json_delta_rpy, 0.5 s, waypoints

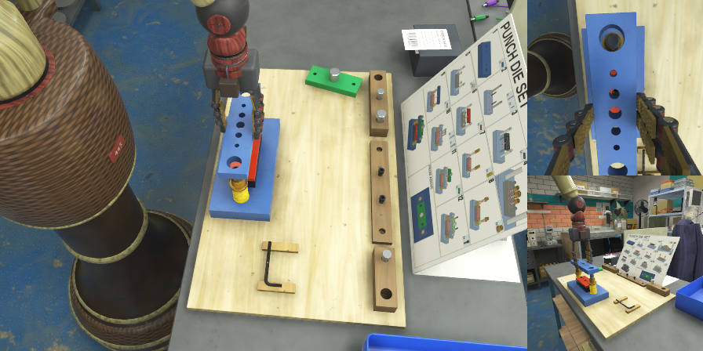R 463 81 1043, 0 0 -100, 98 18 0, 55. Base. Camera 713 -472 1774, -19 51 -84, 96 28 -5

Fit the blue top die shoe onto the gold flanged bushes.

{"arm": {"position": {"x": 0.6, "y": 0.8, "z": -21.8}, "grip": 0.34}, "base": {"forward": -0.1, "left": 0.0, "turn_left": 0.0}}
